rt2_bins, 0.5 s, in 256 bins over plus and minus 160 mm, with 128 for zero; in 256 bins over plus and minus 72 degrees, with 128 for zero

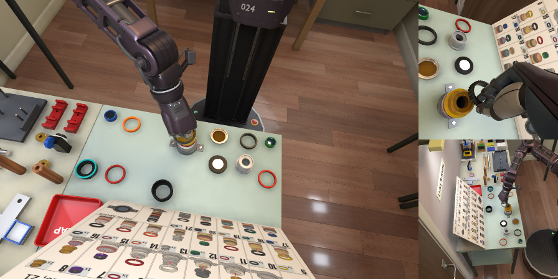R 444 -142 134, -15 -16 -97, 69 69 -22, 0, tips 13 31 105, 21 43 106, 6 43 106, -8 35 47, -18 35 43. Base. Camera 712 -69 621, -46 0 -89, -16 98 8

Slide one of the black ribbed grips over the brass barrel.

0 123 134 127 127 130 128 255 128 128 128 128 128 128 128 128 128 128 128 128 128 128 128 128 128 128
